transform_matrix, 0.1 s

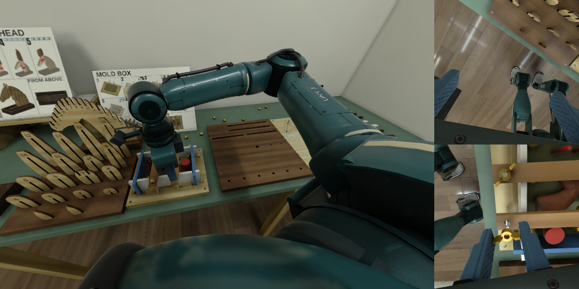R 377 -63 107, 0 0 -100, 98 -18 0, 30. L 438 325 298, 0 0 -100, 0 -100 0, 110. Base. Head -31 43. Camera 100 -43 441, 62 -38 -68, -52 -85 0
right matrix: 0.178 0.984 -0.003 0.377 0.984 -0.178 0.000 -0.063 0.000 -0.003 -1.000 0.107; gripper: 0.030
left matrix: 1.000 0.001 0.001 0.438 0.001 -1.000 0.000 0.325 0.001 0.000 -1.000 0.298; gripper: 0.110
base: 0.000 0.000 0.000
head: -0.549 0.750

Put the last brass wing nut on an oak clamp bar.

right matrix: 0.179 0.984 -0.002 0.378 0.984 -0.179 0.001 -0.063 0.000 -0.002 -1.000 0.098; gripper: 0.000
head: -0.548 0.750
